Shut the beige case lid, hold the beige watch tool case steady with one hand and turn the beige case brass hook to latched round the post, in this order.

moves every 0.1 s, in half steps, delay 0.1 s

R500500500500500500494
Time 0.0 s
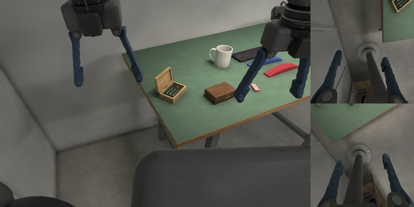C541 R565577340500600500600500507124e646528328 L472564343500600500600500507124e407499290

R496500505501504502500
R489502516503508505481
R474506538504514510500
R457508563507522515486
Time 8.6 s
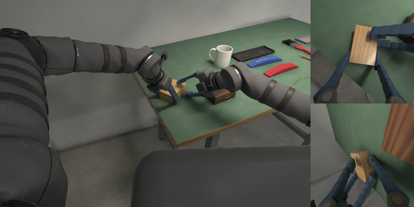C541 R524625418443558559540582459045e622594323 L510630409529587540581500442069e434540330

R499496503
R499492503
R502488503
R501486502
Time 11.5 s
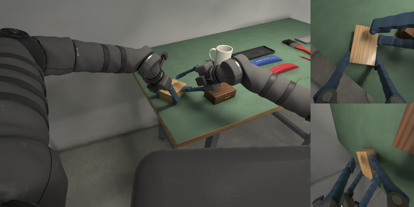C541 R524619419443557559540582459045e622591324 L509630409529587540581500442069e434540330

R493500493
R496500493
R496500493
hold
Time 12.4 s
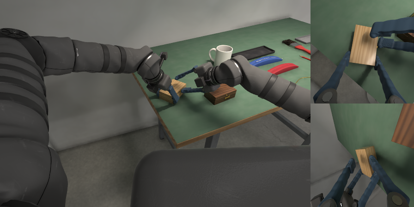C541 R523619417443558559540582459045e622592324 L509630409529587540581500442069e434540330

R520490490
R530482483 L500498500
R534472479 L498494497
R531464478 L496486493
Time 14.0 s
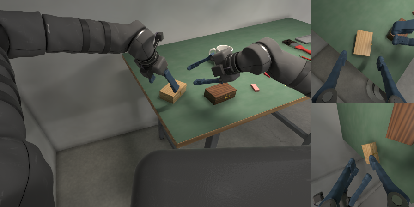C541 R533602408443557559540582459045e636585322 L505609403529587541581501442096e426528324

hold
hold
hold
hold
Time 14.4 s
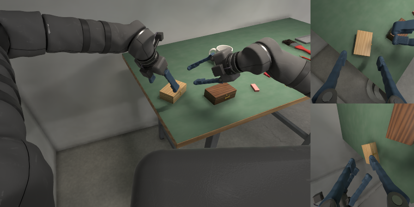C541 R533602408443558559540582459045e636585322 L505609403529587541581501442096e426528324

hold
hold
hold
hold
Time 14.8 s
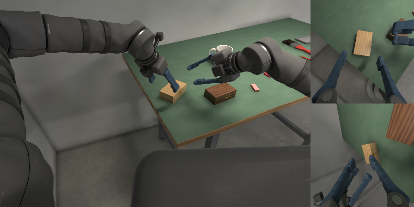C541 R533602408443558559540582459045e636585322 L505609403529587541581501442096e426528324

done
